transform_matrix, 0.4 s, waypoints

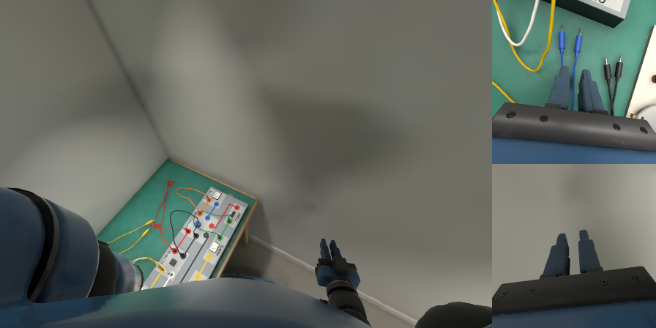R 283 -215 274, 87 0 -49, 0 100 0, 18. L 84 535 57, -13 -48 -87, -98 19 5, 18. Base. Camera 101 12 919, 57 9 -82, 16 -99 0
right matrix: -0.486 -0.001 0.874 0.283 -0.001 1.000 0.000 -0.215 -0.874 -0.001 -0.486 0.274; gripper: 0.018
left matrix: -0.141 -0.981 -0.133 0.084 -0.855 0.189 -0.482 0.535 0.498 0.046 -0.866 0.057; gripper: 0.018
base: 0.000 0.000 0.000

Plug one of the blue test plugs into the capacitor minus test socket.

right matrix: -0.486 0.000 0.874 0.283 -0.001 1.000 0.000 -0.216 -0.874 -0.001 -0.486 0.274
left matrix: -0.135 -0.984 -0.120 0.067 -0.754 0.181 -0.632 0.480 0.643 0.006 -0.766 0.018
